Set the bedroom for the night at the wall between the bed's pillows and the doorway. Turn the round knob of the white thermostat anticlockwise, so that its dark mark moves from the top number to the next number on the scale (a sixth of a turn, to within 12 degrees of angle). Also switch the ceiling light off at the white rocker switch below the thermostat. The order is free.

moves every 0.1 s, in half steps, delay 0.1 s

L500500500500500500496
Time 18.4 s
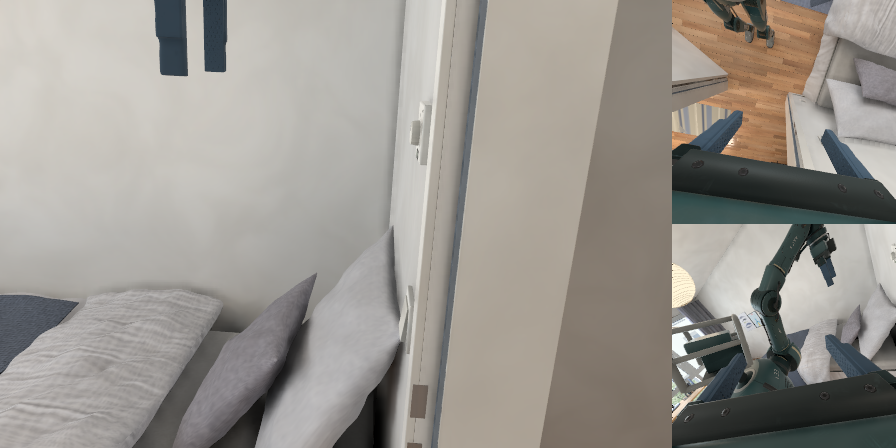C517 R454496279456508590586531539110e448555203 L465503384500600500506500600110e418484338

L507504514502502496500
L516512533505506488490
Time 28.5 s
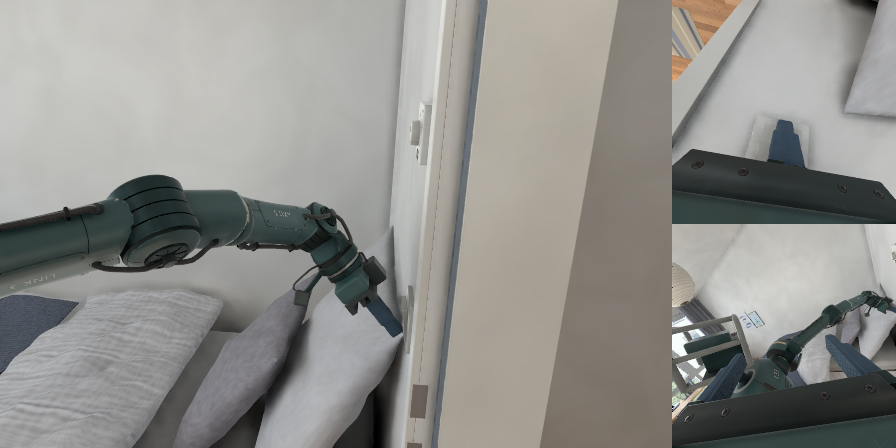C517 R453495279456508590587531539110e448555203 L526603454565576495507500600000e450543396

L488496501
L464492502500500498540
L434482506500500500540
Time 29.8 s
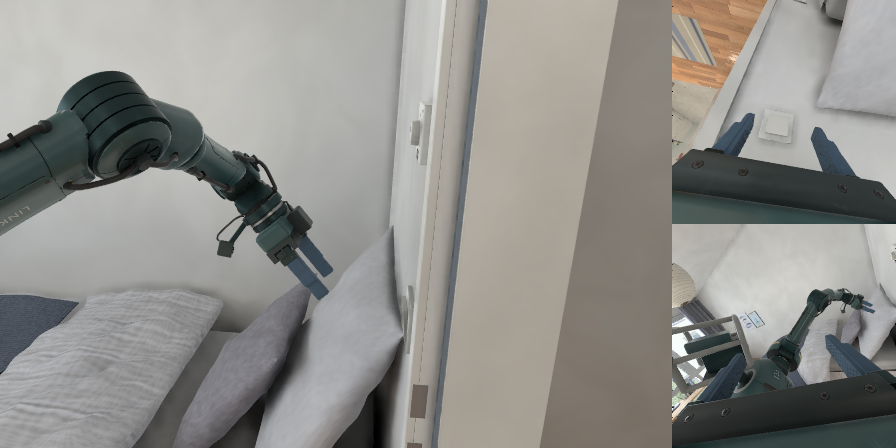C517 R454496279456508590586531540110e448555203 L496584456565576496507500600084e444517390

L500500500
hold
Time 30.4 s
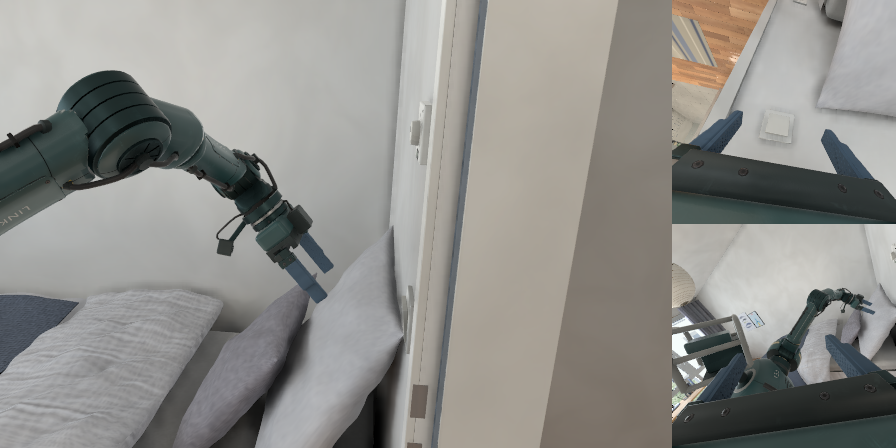C517 R454496279456508590586531539110e448555203 L496584456565576496507500600110e444517389

hold
hold
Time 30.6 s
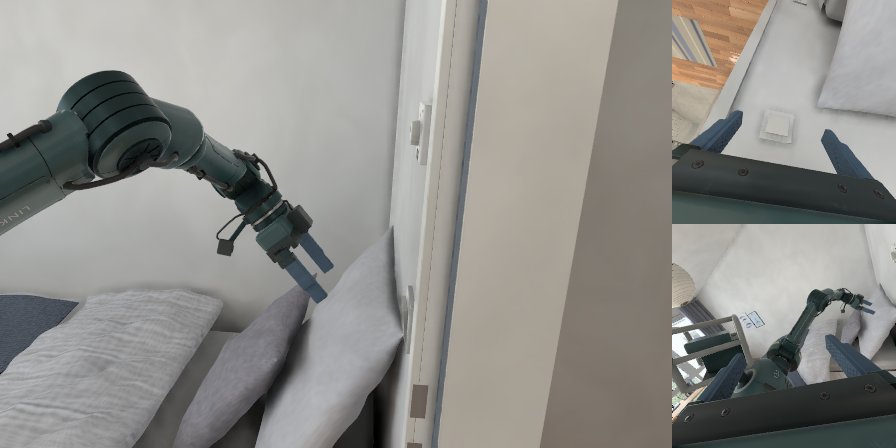C517 R454496279456508590586531539110e448555203 L496584456565576496507500600110e444517389

hold
hold
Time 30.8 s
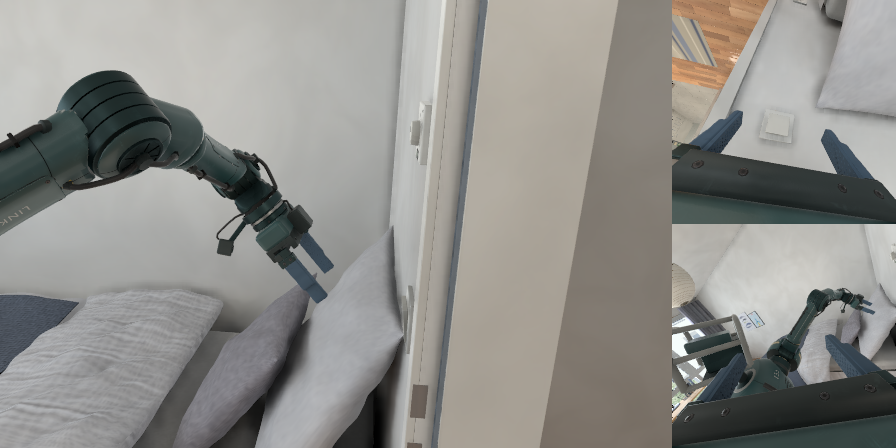C517 R454496279456508590586531539110e448555203 L496584456565576496507500600110e444517389

done
